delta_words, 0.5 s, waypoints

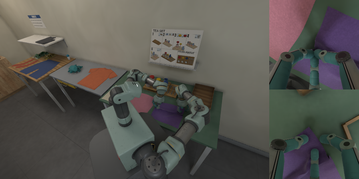R 314 874 667, 17 98 -1, 0 -1 -100, 29, tips 0 -23 146, 19 11 147, -19 13 147. L 95 855 708, -16 99 3, 86 13 50, 0, tips 0 8 143, 6 -4 142, -4 -1 139. Base. Camera 892, -8 66 75, 99 13 0

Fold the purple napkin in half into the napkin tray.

R right 8 down 1 away 12 tipaway 0 close 1t500500500i500500500m499498500 L right 7 down 6 away 11 open 24t500478485i473516476m523512480 B500500500
